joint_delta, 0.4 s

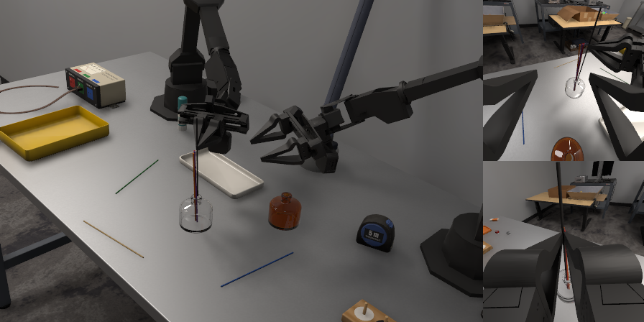R joints 65 20 102 -113 36 -52, 406 7 184, 84 50 -23, 51 -86 -2, 2. L joints 68 -5 126 -95 37 -64, 338 113 199, 82 -43 -37, -45 -89 3, 66. Camera 1062 784 729, -62 -62 -49, -73 68 6

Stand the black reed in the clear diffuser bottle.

R500530517452519569498
